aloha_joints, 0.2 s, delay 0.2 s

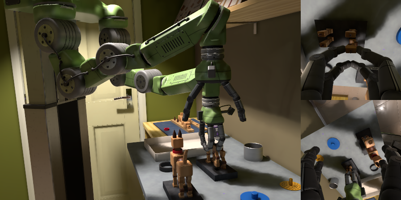R joints 4 23 80 11 118 150 -74, 598 -233 271, 0 0 -100, -99 -14 0, 126, tips 18 -74 147, 18 74 147, -18 74 147, -18 -74 147. L joints -25 17 54 31 134 128 -75, 557 -23 109, -1 2 -100, 58 -81 -2, 17, tips 18 16 146, 18 -17 146, -18 -5 145, -18 5 145. Torso joints 670. Base. Camera 710 -972 436, -36 92 -16, 93 36 -5
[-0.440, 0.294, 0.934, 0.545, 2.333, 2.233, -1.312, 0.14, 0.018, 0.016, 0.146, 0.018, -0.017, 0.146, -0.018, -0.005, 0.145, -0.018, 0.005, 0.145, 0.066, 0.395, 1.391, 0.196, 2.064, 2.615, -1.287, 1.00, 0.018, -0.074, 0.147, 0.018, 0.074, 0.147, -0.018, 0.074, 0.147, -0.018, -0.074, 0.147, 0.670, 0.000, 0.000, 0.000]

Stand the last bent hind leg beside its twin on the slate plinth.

[-0.438, 0.287, 0.922, 0.557, 2.344, 2.211, -1.303, 0.02, 0.018, 0.002, 0.140, 0.018, 0.004, 0.137, -0.018, 0.012, 0.135, -0.018, -0.012, 0.135, 0.066, 0.396, 1.390, 0.196, 2.064, 2.615, -1.287, 1.00, 0.018, -0.074, 0.147, 0.018, 0.074, 0.147, -0.018, 0.074, 0.147, -0.018, -0.074, 0.147, 0.670, 0.000, 0.000, 0.000]
